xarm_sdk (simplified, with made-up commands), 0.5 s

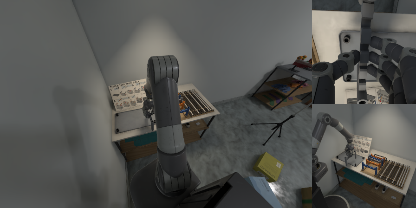R 553 -164 189, 2 6 -100, 29 96 6, 11, tips 0 -17 175, 30 17 178, 0 17 178, -30 16 178. Base. Head -32 45. Camera 9 114 926, 60 -38 -71, -53 -84 0
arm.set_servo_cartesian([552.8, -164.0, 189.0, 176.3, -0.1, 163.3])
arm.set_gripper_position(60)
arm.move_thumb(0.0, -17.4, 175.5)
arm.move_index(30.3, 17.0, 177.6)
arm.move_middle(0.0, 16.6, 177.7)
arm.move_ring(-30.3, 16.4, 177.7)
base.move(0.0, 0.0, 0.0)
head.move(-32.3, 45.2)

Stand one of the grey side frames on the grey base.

arm.set_servo_cartesian([615.7, -216.2, 182.8, 176.3, -0.1, 163.8])
arm.set_gripper_position(0)
arm.move_thumb(0.0, -3.9, 170.6)
arm.move_index(30.3, 11.1, 175.4)
arm.move_middle(0.0, 9.1, 174.8)
arm.move_ring(-30.3, 9.1, 174.9)
